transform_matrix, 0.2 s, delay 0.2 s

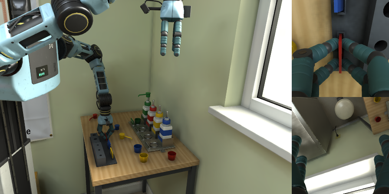R 576 -114 581, 0 0 -100, 0 100 0, 112, tips 19 -66 131, 19 66 131, -19 66 131, -19 -66 131. L 258 322 34, 0 0 -100, -91 -41 0, 0, tips 18 7 131, 19 -8 131, -19 -7 131, -19 8 131. Base. Camera 553 -787 642, -6 95 -31, 100 7 4
right matrix: -1.000 0.000 -0.002 0.576 0.000 1.000 -0.002 -0.114 0.002 -0.002 -1.000 0.581; gripper: 0.112; thumb: 0.019 -0.066 0.131; index: 0.019 0.066 0.131; middle: -0.019 0.066 0.131; ring: -0.019 -0.066 0.131
left matrix: 0.407 -0.914 0.000 0.258 -0.914 -0.407 0.000 0.322 0.000 0.000 -1.000 0.034; gripper: 0.000; thumb: 0.018 0.007 0.131; index: 0.019 -0.008 0.131; middle: -0.019 -0.007 0.131; ring: -0.019 0.008 0.131
base: 0.000 0.000 0.000

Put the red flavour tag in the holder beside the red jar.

right matrix: -1.000 0.000 -0.001 0.576 0.000 1.000 -0.001 -0.114 0.001 -0.001 -1.000 0.581
left matrix: 0.484 -0.875 -0.001 0.261 -0.875 -0.484 -0.001 0.324 0.000 0.001 -1.000 0.061; thumb: 0.018 -0.005 0.125; index: 0.019 0.011 0.121; middle: -0.019 0.011 0.121; ring: -0.019 -0.010 0.121
